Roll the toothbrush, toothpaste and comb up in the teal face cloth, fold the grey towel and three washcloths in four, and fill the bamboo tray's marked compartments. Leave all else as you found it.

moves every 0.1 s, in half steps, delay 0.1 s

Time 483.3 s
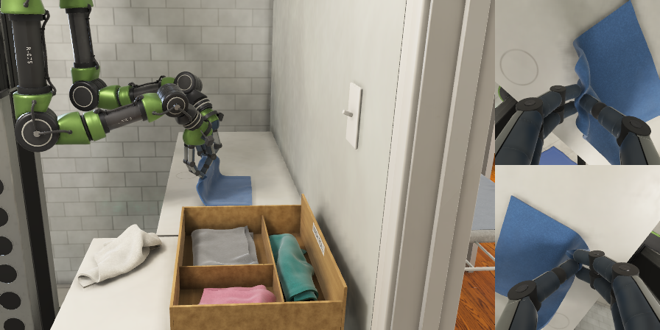C519 R467625596504600503419505441000t500493644i512504646m488504646e371582555 L469627640503600498580496440000t500511644i512495647m488495647e370582666

R472546499 L476540500
L487520499
L496506499
hold
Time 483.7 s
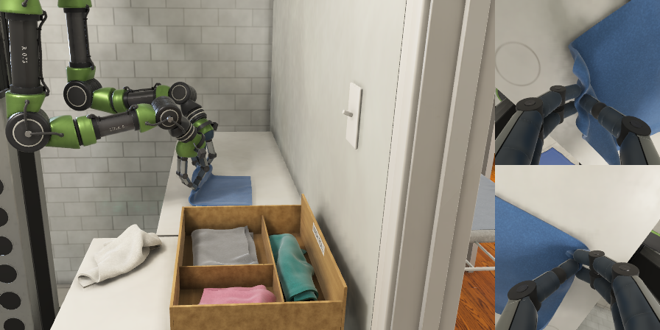C519 R462633596503600502418504442000t500493644i512504646m488504646e366581553 L465634640503600498581496441000t500511644i512495647m488495647e365582667

R497500500
hold
R503496500 L501496501501496499500
R516488501 L510494501501494499500
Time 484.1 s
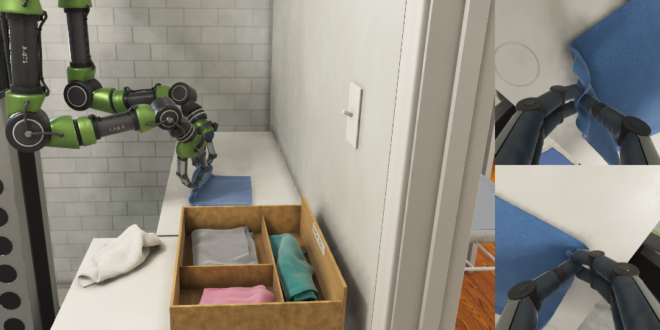C519 R462633596503600502418504442000t500493644i512504646m488504646e366581553 L465634640503600498581496441000t500511644i512495647m488495647e365582667

R528482501499502501500 L520492502500490500500
R540480504499504501500 L527494503500488500500
R548484503 L533496505500486500500
R554490503500504500500 L538498505500484500500
